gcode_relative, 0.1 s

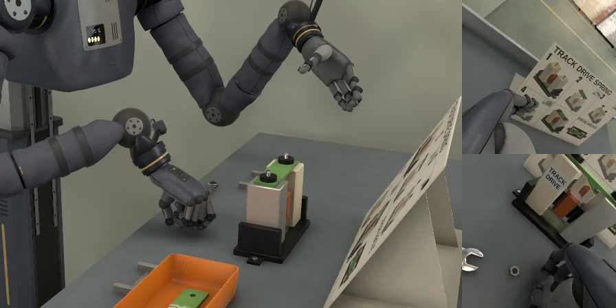R 413 -119 4, 0 0 -100, 96 27 0, 2, tips 18 34 106, 19 58 108, 7 43 64, -9 40 58, -21 40 52. L 577 125 264, 27 -90 -33, -80 -40 44, 96, tips 15 12 123, 21 -106 124, 4 -106 125, -13 -107 122, -28 -104 102. Base. Camera 1103 -1195 585, -46 83 -32, 87 50 3

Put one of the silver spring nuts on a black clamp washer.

T1 G91 G1 X2.5 Y4.3 Z14.0 A0.6 B-1.5 C0.0 S0.0
T1 M100 (middle) 0.0 1.0 -0.5
T1 M100 (ring) -0.9 0.7 -0.7
